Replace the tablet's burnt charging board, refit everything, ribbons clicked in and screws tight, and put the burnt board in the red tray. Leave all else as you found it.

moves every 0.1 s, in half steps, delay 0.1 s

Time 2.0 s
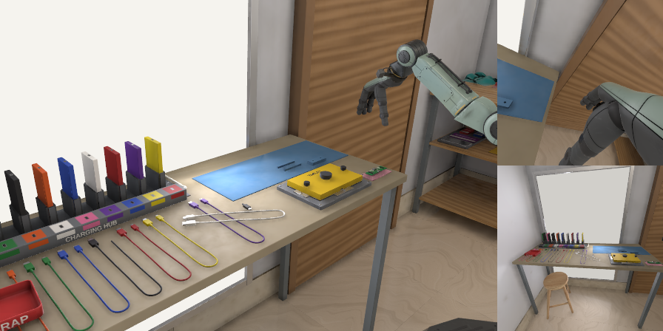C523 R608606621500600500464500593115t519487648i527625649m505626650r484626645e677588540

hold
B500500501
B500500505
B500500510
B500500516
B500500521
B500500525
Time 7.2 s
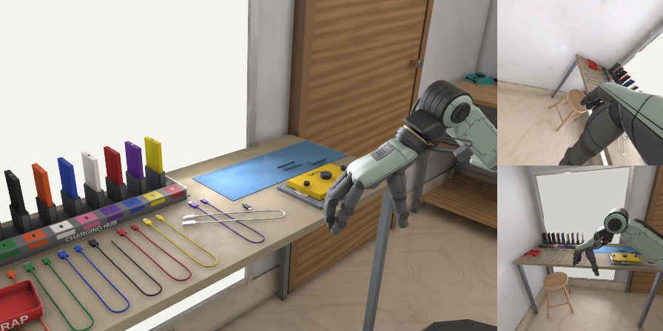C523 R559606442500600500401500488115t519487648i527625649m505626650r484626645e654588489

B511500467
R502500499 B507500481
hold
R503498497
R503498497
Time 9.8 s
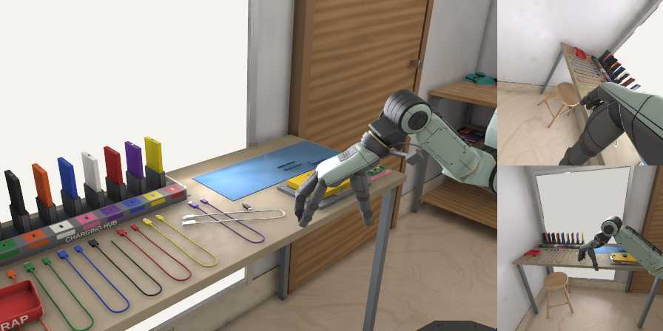C523 R548615455500600500400500498115t519487648i527625649m505626650r484626645e646601492

R500530500e496538498
R500516500e495528497
hold
hold
hold
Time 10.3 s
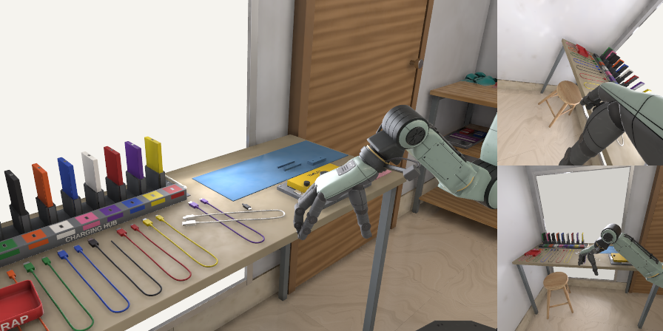C523 R548622455500600500400500498115t519487648i527625649m505626650r484626645e645609492

hold
hold
E491499
E469497
E438494
E406491
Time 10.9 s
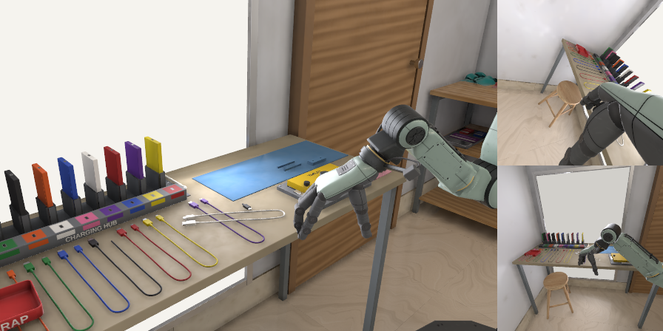C523 R548622455500600500400500498115t519487648i527625649m505626650r484626645e645609492

E379488
E360486
E351485
E351485
E362486
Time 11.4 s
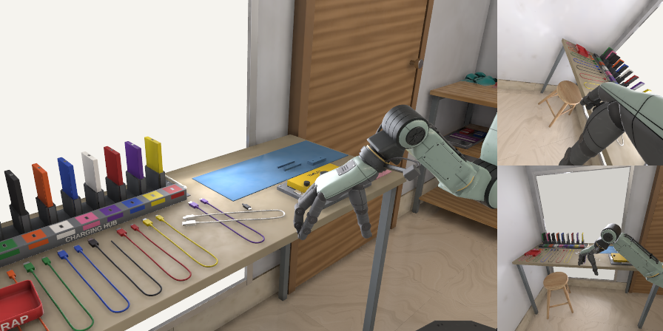C523 R548622455500600500400500498115t519487648i527625649m505626650r484626645e645609492

E382488
E411491
E445495
hold
hold
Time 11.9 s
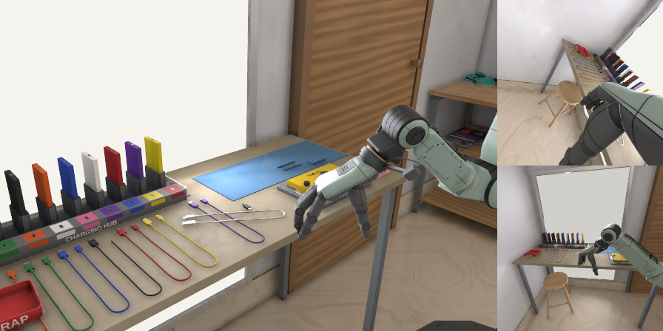C523 R548622455500600500400500498115t519487648i527625649m505626650r484626645e645609492

hold
hold
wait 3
Ri499500500m500496500
Ri497500500m500472496r500482501
Ri494500500m501440475r500449490
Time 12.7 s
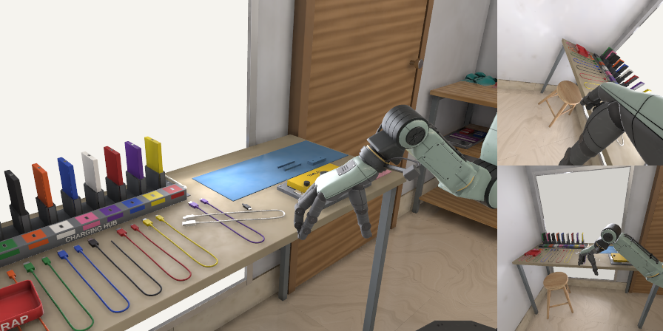C523 R548622455500600500400500498115t519487648i527625649m505622650r484625646e645609492

Ri494500499m502441453r502428457
Rm502465451r503448439
Rm502487472r502480450
Rm501496490
Rm500498494
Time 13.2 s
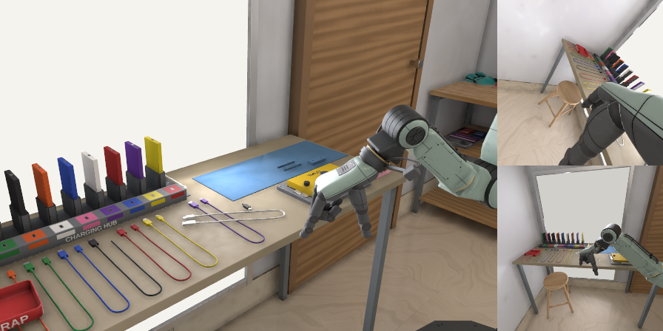C523 R548622455500600500400500498081t520487647i520620650m508553595r486548583e645609492

Rt500501500i499500500
R501498506t500504501i499497500
R503494514500502500500t500507501i500494500
R509492536500506500500t500509501i500492500
R515492560500508500500t500510500i500491499
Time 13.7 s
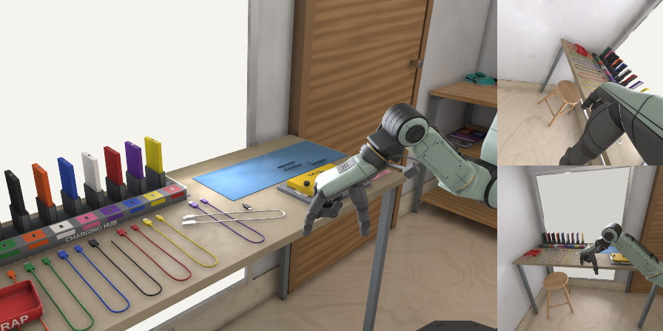C523 R549621458500600500400500499071t520493649i520614650m507552590r486549580e645609492

R520494580500512500500t500510500i500490500
R523496594500514500500t500510500i500490500
R524498600500514500500t500511500i500490500
R525500602502514499500t500511500i500490500
R524500600502516499500t500511500i500490500
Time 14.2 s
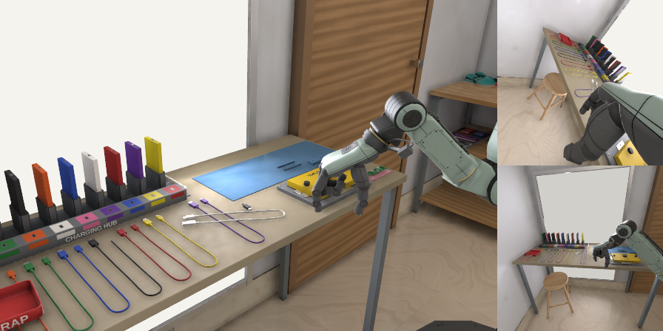C523 R554619482500600499401500511046t520510649i520598650m507552590r486549580e653611499

R524500600502516499500t500510500i500489500
R524500600502514499500t499510500i500489500
R524500600502514499500t500510500i501489500
R525500602502516499500t500510500i500495500
R522500601502516499500t500506500
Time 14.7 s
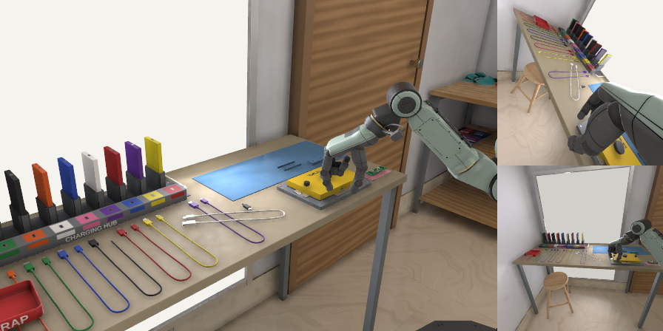C523 R561620510500600499403500525022t519526649i520581650m508552590r486549580e661612503

R522500601503516501500t501505499i501491498m500500499r500500499
R524500600503514501500t500500499i500498500m501500500
R524500600502514499500t500502500i500499500
R525500602502516499500t500506499i500496499m500500499
R524502600502516499500t500499500i500501500m499500500r500500501
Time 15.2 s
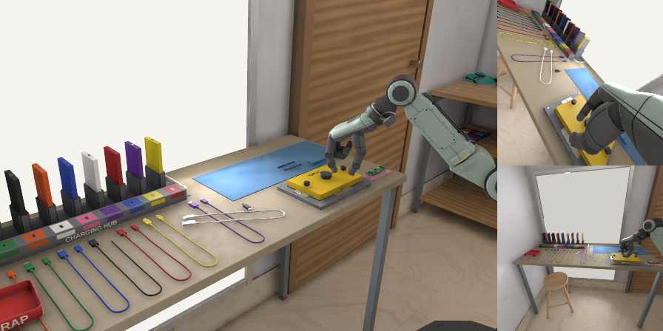C523 R568619538500600499408500539014t520532648i521578650m508552590r486549579e663612505

R523500598502514499500t500500501i500502501
R520500588502512499500t500504500i500497500r501500500
R517500574502512499500t500499500i500501500
R511500548502508499500t499500500
R505500524502504499500t500499500
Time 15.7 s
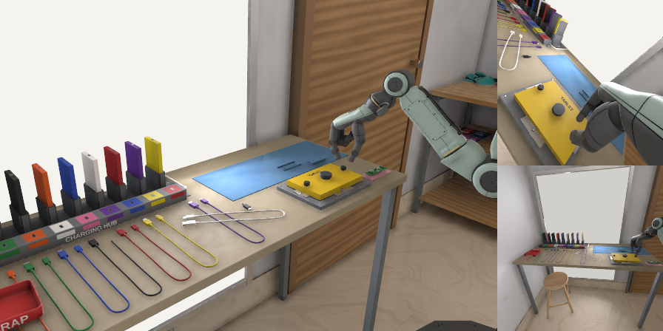C523 R573620561500600499413500549009t520535648i521575650m508552589r487549580e659611510

R503500510r499500500
hold
hold
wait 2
R500500500500502500500
R500500500500506500500
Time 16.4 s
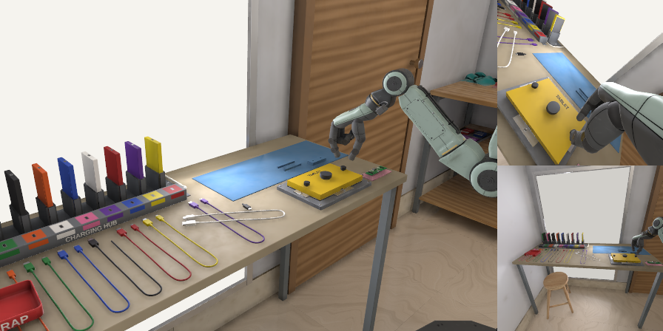C523 R574620564500600500414500550012t520534648i521578650m508552590r486548580e659611511

R499500503500514500500
R499498503500522500500
R500498504500528500500
R503500505500532500500
R501500506500534500500
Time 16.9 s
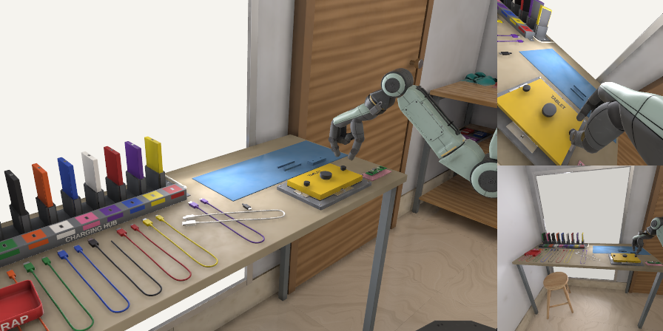C523 R574619565500600500423500564012t520534648i521578650m508552590r486548580e658611510

R501500506502534499500
R502500508502534499500
R501500506500534500500
R501504506500534500500
R501510506500534500500
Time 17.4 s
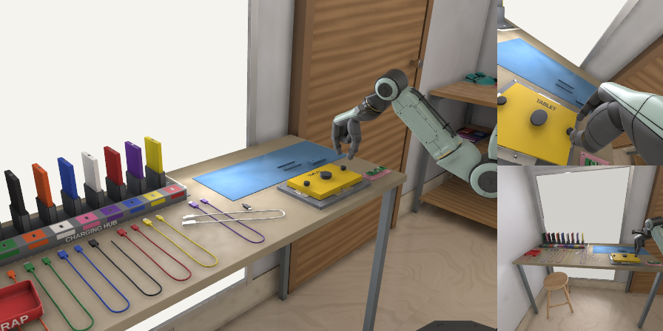C523 R575620567500600500448500585012t520534648i521578650m508552590r486548580e656611510

R500518504500530500500
R500524504502522499500
R501528502502512499500
R501532502500506500500
R501530502
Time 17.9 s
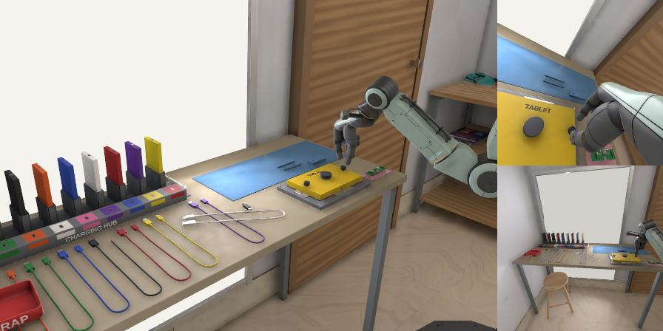C523 R575625568500600500470500595012t520534648i521578650m508552590r486548580e655611509

R500528500
R500520500
R502514499
R502508499
Rt500502500i500499500
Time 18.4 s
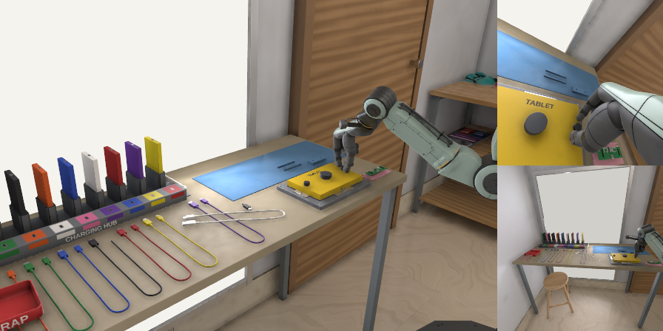C523 R575631569500600500471500596012t520534648i521577650m508552590r486548580e658611508

R500508500t500506499i500495499m500500497r500500498
Rt501509498i501491498m500500496r500500496
Ri501493498m500500496
R500508500t500505499i500498499m500500496r500500497
Rt500497501i499506501m500500496r500500497
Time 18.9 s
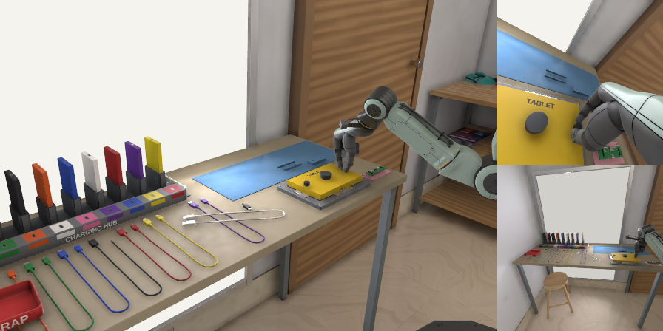C523 R575631568499600500471500596004t520538647i522572648m508552585r486548576e658611508

Ri499506502m500500498r500501498
R503506501m500500502r500501501
R509502500t500498501i499502501r500500502
R518498500501498497500m500500503r500500502
R524498486499496498500t500499500i500502500r500500502
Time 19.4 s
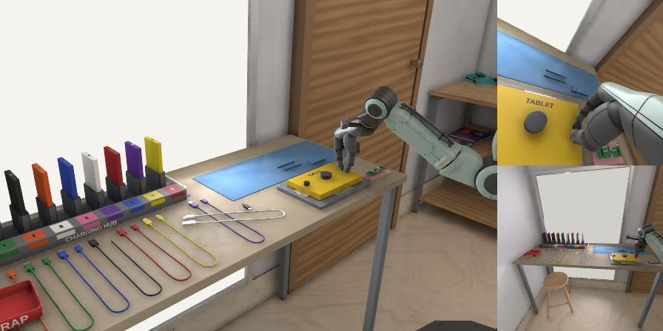C523 R575631568499600500471500596008t520536648i521575650m508552584r486549575e659612508

R523498470500496500500i500501500m500500502
R503500474500496500500t500498500i500501500m500500503r500499504
R479500481500496500500
R464500482i501493499m500500502
R460502487498494501500i502488498
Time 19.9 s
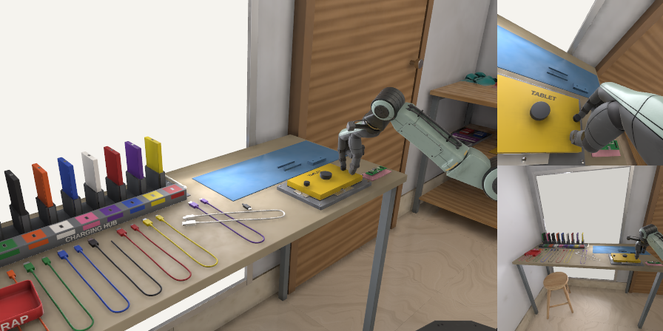C523 R577630564500600501468499595017t520534648i519589651m508552588r486548580e662612506

R469502505i502484498
R482500527500496500500i501488498
R485498541500496500500i500497499
R488500542500496500500i500503500
R502500530500496500500i499505501
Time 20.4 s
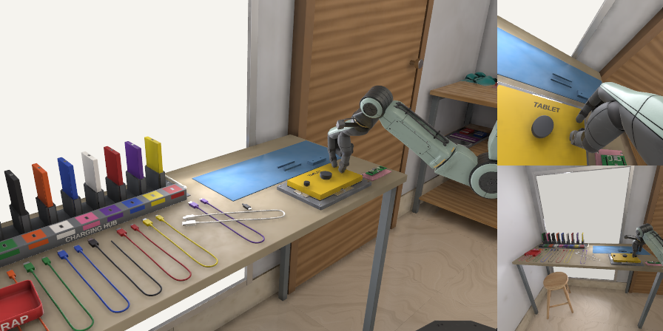C523 R570630569500600500464500593010t520534648i521573649m508552589r486548580e656611509

R522500516500496500500
R533500512t497502500
R539500516502498499500t492503499
R530500514502498499500t489503499
Rt483508498
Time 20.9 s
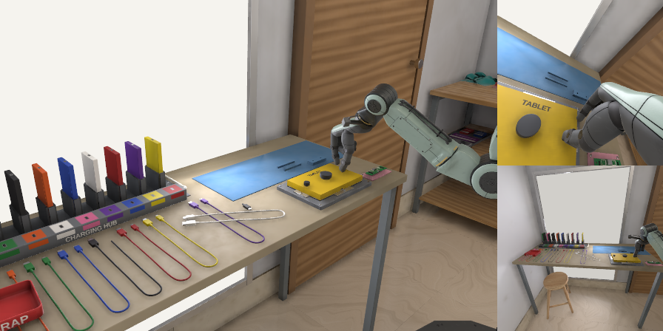C523 R574630573500600500462500592018t533528650i521577650m508552589r486548580e658611509

R507502510t486514497
R500502504t493512498
R496502497t500504500
Rt505498501
R505498488500498500500
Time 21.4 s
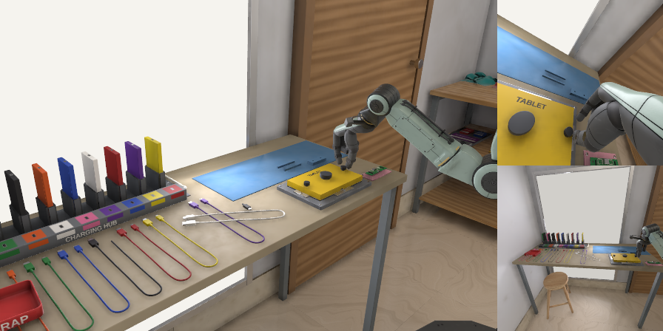C523 R576631574500600500462500592008t515538648i521577650m508552589r486548580e659611509

R512500474t504496501
R517500462500498500500t503497501
R517500458500496500500
R507500465500496500500
R487500478
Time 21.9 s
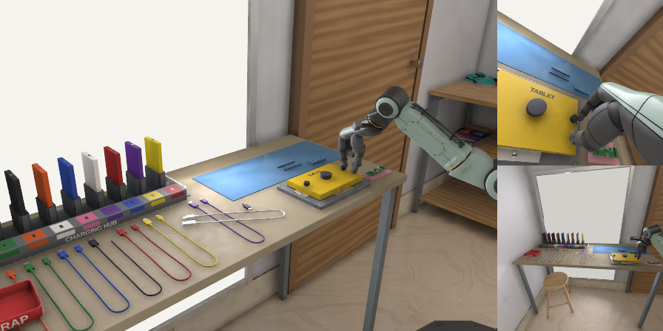C523 R580630567500600500460499591012t520534649i520578650m508552589r486548580e664612505

R470502481497496499500t500501500
R462502479497494499500i501491499
R466504490497494499500i502487498
R476502514500494500500i502486498
R481500534i501492499
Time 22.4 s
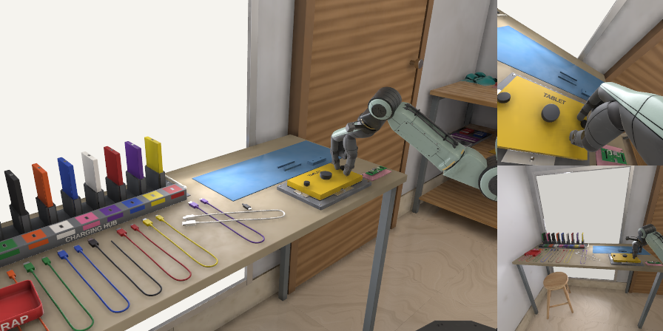C523 R573631563500600500457500590013t520534649i520580650m508552589r486548580e661612506

R480500541498498501500i500501500
R489500537498496501500i499504501
R510500524500496500500
R529500517t499501499
R536500518503498501500t495502499i500502500
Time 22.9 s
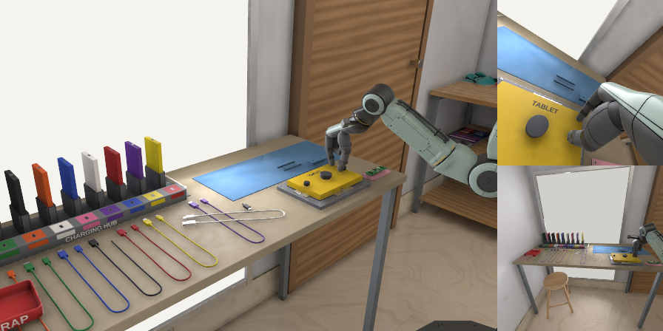C523 R570631571500600499453501588013t524532649i521577650m508552589r486548580e656611510

R537500511502496499500
R538502490t488503500i500501500
R534502474502496499500t485507499
R524500463500494500500t492505499
R509500464500496500500t497501500
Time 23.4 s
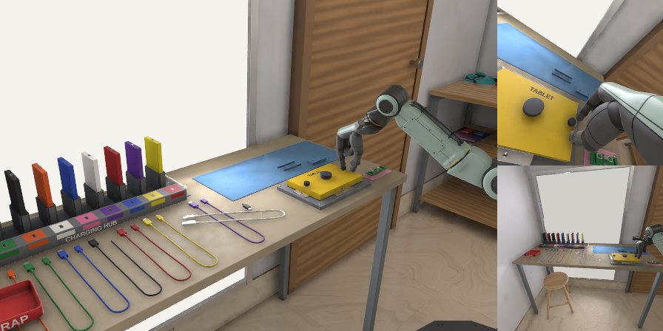C523 R580630569500600500451500587012t519534649i521578650m508552589r486548580e663612506

R486500473500496500500t501500500
R473502478t503499500
R465502475497494499500i501492498
R466502486i502487498
R473502509500496500500i502486497
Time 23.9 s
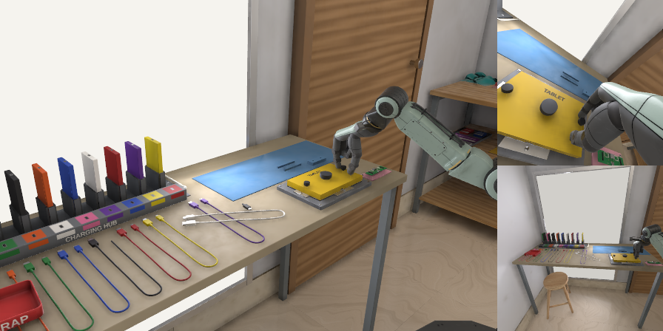C523 R575630563500600500448500585015t519534649i520584651m508552589r486548580e664612505

R478500531500496500500i501495499
R476498541498496501500i500501500
R487500536498496501500i499503501
R510500524
R526500520503498501500
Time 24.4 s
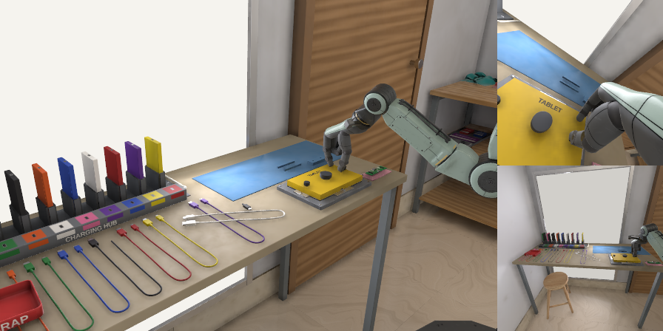C523 R570631570500600499445501583013t522532649i521577650m508552589r486548580e657611510

R533500521503496501500t495502499
R536502513t490503499
R538502495501496497500t484504499
R536502478t483509499
R529502465500496500500
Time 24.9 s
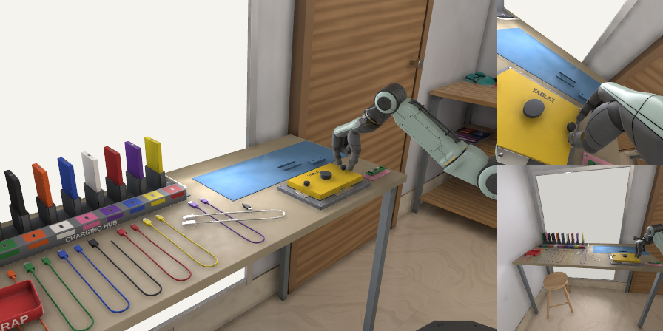C523 R578630571500600500442500582013t519533649i520578650m508552589r486548580e662612508

R511500465500496500500t501500500
R490500471500496500500t503499500
R474502475500496500500
R466502472498494501500i501492499
R468502480497494499500t501499500i502487498
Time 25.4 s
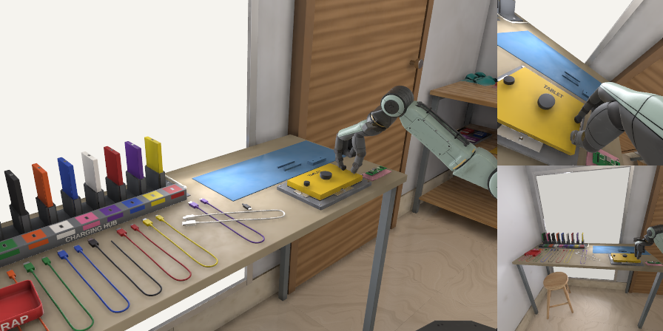C523 R578630565500600501441499581016t518535648i519588651m508552589r486548580e666612504

R472502507499494498500i502487498
R473500531
R474500538498498501500i500501500
R485500532500496500500i499503500
R506498526i499503501
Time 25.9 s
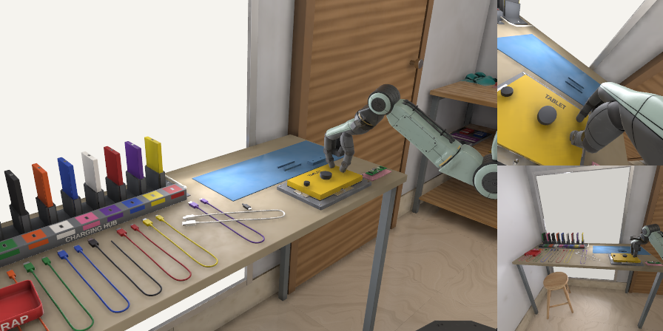C523 R570631569500600499437501578011t520534648i521576649m508552589r486548580e659611509

R523498524501496502500
R529500526t495504500
R534502519502498499500t490505500
R538502499502496499500t489507499
R535502480t487512498
